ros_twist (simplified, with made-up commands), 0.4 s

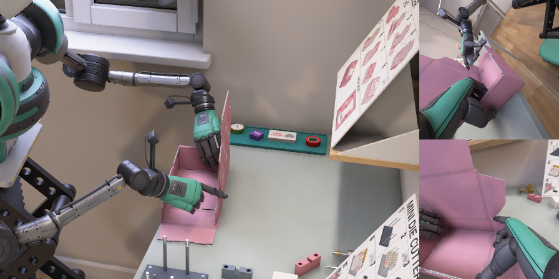R 465 4 849, 13 68 -72, 98 -21 -2, 96, tips 19 -38 106, 24 129 112, 6 34 83, -9 31 78, -19 32 73. L 511 211 830, 33 -15 -93, 15 98 -10, 17, tips 16 -33 123, 21 -66 125, 4 -64 126, -13 -62 121, -28 -61 109. Base. Camera 504 -1256 1704, 0 88 -48, 100 1 2

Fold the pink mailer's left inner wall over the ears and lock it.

right_twist: {linear: {x: 0.000, y: 0.000, z: 0.000}, angular: {x: 0.00, y: 0.00, z: 0.00}}
right_gripper: {position: 0.096}
right_thumb: {thumb_x: 0.000, thumb_y: 0.000, thumb_z: 0.000}
right_index: {index_x: 0.000, index_y: 0.000, index_z: 0.000}
right_middle: {middle_x: 0.000, middle_y: 0.000, middle_z: 0.000}
right_ring: {ring_x: 0.000, ring_y: 0.000, ring_z: 0.000}
right_little: {little_x: 0.000, little_y: 0.000, little_z: 0.000}
left_twist: {linear: {x: 0.000, y: 0.001, z: 0.014}, angular: {x: -0.42, y: 0.04, z: -0.01}}
left_gripper: {position: 0.001}
left_thumb: {thumb_x: 0.000, thumb_y: -0.011, thumb_z: -0.008}
left_index: {index_x: -0.001, index_y: 0.008, index_z: -0.002}
left_middle: {middle_x: 0.001, middle_y: 0.003, middle_z: 0.000}
left_ring: {ring_x: 0.000, ring_y: 0.000, ring_z: 0.000}
left_little: {little_x: 0.000, little_y: 0.000, little_z: 0.000}
cmd_vel: {linear: {x: 0.000, y: 0.000}, angular: {z: 0.000}}
